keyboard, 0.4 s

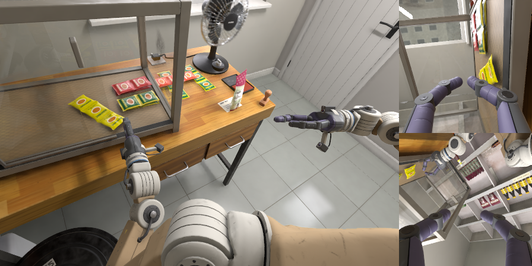R 274 352 362, -99 -1 -15, 13 -60 -79, 45, tips 0 -31 146, 0 31 147. L -168 532 456, -41 9 91, -2 99 -10, 6, tips 0 11 146, 0 -12 147. Camera 674, 11 76 64, 99 -14 0

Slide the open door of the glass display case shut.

R> x1 L> a30 r63 s33 i15 e3 j1 x6 thumb 0 -5 0 index 0 6 0
